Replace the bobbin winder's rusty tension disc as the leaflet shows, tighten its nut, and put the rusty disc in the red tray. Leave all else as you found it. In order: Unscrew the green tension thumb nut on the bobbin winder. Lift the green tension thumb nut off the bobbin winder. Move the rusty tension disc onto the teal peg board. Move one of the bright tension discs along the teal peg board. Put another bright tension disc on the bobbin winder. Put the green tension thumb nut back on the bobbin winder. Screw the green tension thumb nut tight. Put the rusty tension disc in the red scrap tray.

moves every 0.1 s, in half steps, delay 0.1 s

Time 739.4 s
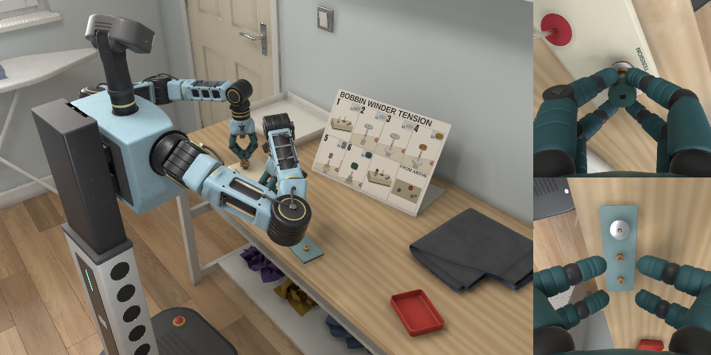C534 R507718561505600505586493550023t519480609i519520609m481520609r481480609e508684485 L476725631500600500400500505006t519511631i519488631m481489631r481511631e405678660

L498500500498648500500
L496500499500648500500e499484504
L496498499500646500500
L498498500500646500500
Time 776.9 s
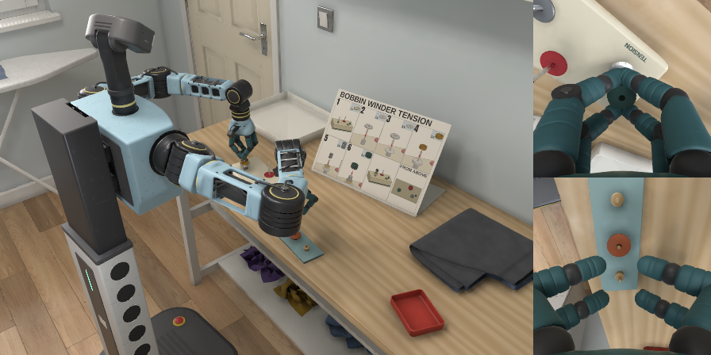C534 R515732551506600503587493550024t519480609i519520609m481520609r481480609e505667473 L475726630500600500413500549000t519502629i519496630m481497630r481503630e405673661

L496500499500650500500
L496500499500650500500
L496500499498648500500
L496500499498648500500r500488494e502492500
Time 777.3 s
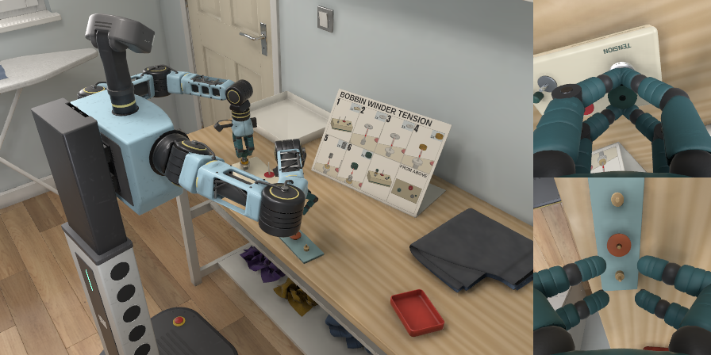C534 R514732551506600503587493550024t519480609i519520609m481520609r481480609e505667473 L476726630500600500484500599000t519502629i519496630m481497630r481504630e405671661

L496500501500650500500
L496500501500650498500
L496500499500650498500
L496500501500648498500e502490500
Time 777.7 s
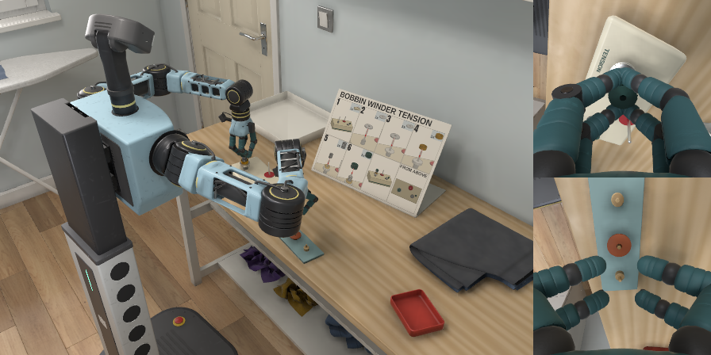C534 R514732551506600503587493550024t519480609i519520609m481520609r481480609e505667473 L475726630500600499566501575000t520503629i519496630m481498630r481504631e405670661

L498500500500648498500
L498500500500640500500
L498500500500600500500
L498500500500554500500
